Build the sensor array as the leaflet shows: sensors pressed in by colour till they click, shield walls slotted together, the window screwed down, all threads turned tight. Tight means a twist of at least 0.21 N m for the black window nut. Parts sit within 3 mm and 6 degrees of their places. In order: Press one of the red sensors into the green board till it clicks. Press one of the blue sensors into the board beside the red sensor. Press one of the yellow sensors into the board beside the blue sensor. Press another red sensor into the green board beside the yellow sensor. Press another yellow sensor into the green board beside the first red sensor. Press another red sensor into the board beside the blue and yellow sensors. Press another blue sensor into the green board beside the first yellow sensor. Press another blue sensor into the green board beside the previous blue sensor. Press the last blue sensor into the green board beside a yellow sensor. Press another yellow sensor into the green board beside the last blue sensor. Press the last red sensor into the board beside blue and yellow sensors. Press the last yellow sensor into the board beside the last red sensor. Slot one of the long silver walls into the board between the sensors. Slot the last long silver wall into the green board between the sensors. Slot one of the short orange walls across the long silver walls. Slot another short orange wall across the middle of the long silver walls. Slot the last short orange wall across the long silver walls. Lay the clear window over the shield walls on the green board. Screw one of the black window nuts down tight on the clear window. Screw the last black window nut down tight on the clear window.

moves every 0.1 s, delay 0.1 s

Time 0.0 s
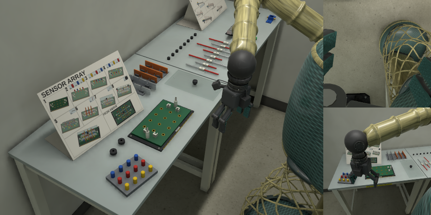C540 R560700473500600501577500563112e593625588

hold
R500498500
R500491500e500491500
R500483500e500482500
R501476500e500477500
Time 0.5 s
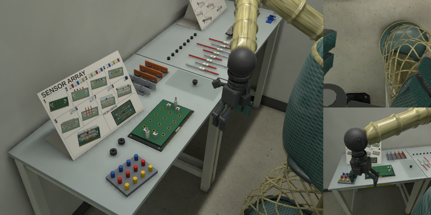C540 R560697474500600501577500563112e593624588

R501474499e501477500
R500476500e501478500
R500480500e500480500
R500480500e500480500
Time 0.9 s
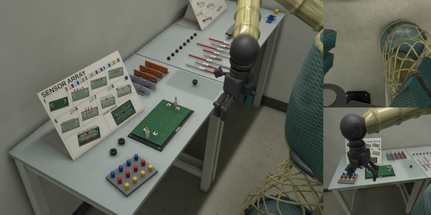C540 R560686473500600501577500563112e593611588

R500482500e499481500
R500487500e498483500
hold
hold
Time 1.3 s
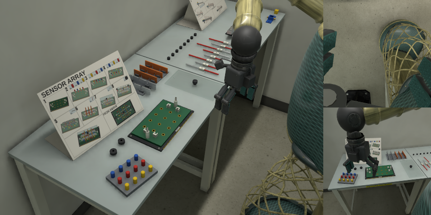C540 R560680473500600501577500563112e593605588

hold
hold
hold
B500500501
B500500508
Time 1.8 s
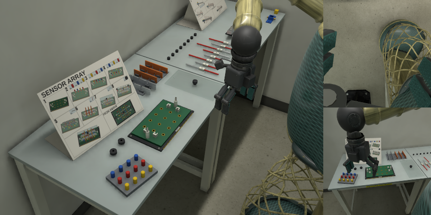C540 R560680473500600501577500563112e593605588

B499500519
R500500499 B498500531
B498500542
R500500498 B498500552
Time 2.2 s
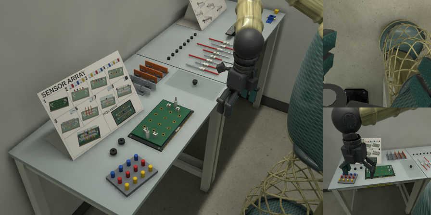C540 R562680466500600500573500569112e585605580

B497500561
B497500568
B496500573
R501500499 B496500576
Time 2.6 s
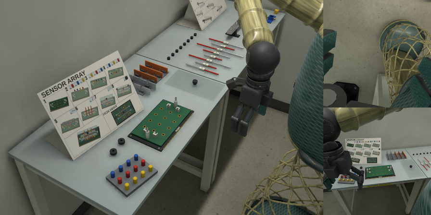C540 R570680445500600501558500581112e570605561

B496500578
B496500577
B497500574
B497500569
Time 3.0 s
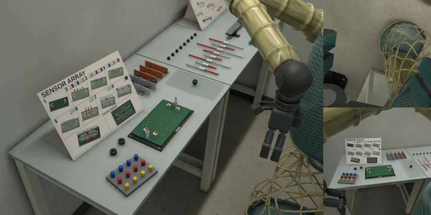C540 R583680424500600501541499591112e561605542

B497500562
B497500554
R500499501 B498500545
B498500534
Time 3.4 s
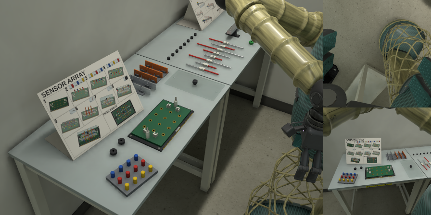C540 R599680407500600501521499598112e553605516

B499500522
R500500501 B499500510
R499500501
hold
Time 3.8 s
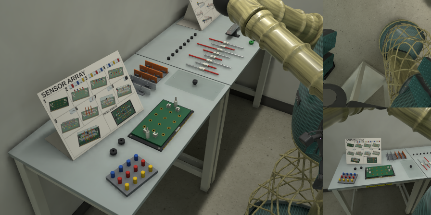C540 R604680403500600501515499599112e553605511

hold
hold
hold
hold
R494503504500501500460
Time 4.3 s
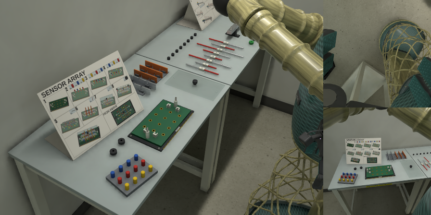C540 R604680404500600501515500599112e553605511

R486506509500502500460
R474511516500504500460
R464515522500505500460
R459518526500505500460
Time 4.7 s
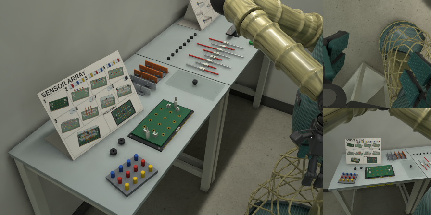C540 R596684409500600501520499598065e549608520

R458519527500506500463
R458519526500506500500
R458519526500506500500
R457519526500506501500
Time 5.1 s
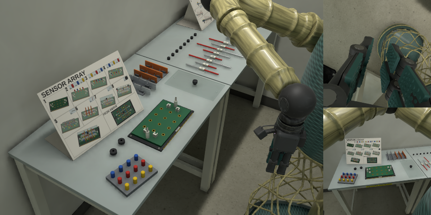C540 R580691419500600500527500596024e545612532

R457519527500506501500
R458518527500506500500
R458519526500506500500
R457519526501506501500
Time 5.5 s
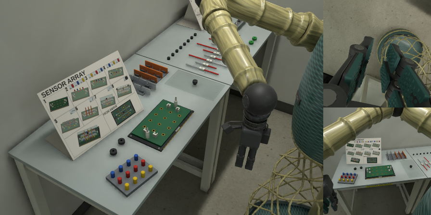C540 R559701432501600500537500593024e541619551

R457519526501506501500
R459518526500506500500
R458518526500506500500
R457519527500506501500
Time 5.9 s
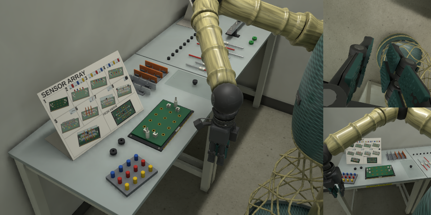C540 R541709444501600500545500589024e540625563

R458520526500506501500
R458519526500506501500
R458518526500506501500
R458519526500506500500
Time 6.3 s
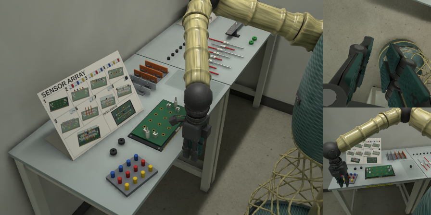C540 R522718455500600500553500585023e540631572

R458519526500506500500
R458519526500506501500
R457518526500506501500
R458519526500506501500
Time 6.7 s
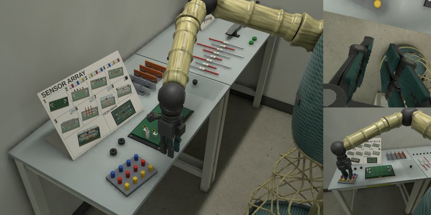C540 R504726467500600500560500580023e540638579

R459522525500506501500
R463526523500506501500
R470530519500506501500
R482527511500504501500
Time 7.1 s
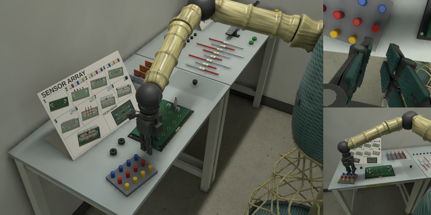C540 R487737478500600500567500574024e539646581

R492519504501502501500
R499510500501501501500
hold
hold
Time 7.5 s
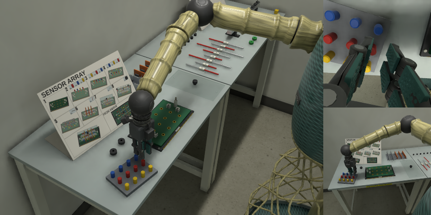C540 R483744480500600500570500572023e539649580

hold
hold
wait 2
R500499499
hold
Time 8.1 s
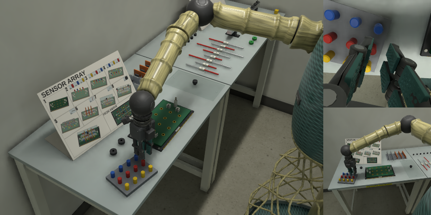C540 R483744480500600500570500572024e539648581

hold
hold
R500505496
R501511492
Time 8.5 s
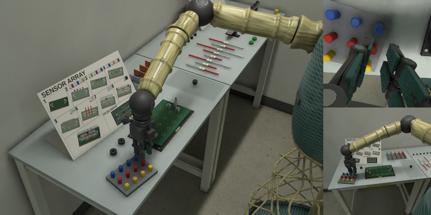C540 R483744479500600500570500572024e538649580

R501517493500499499500
R501521496
R500520499
R500515500
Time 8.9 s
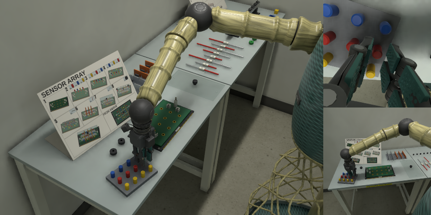C540 R484752477501600500569499572024e537654577

R500509500
hold
hold
R501499500500500500477
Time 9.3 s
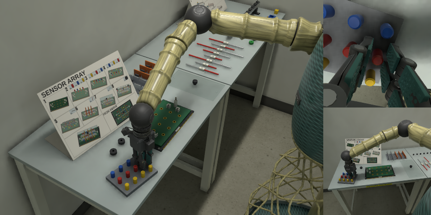C540 R483755477500600500569500572023e537655577

hold
hold
R500500500
hold
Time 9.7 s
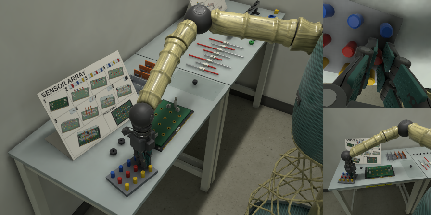C540 R484755477501600500569500572011e537655577

hold
hold
hold
R500500501
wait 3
R500493500
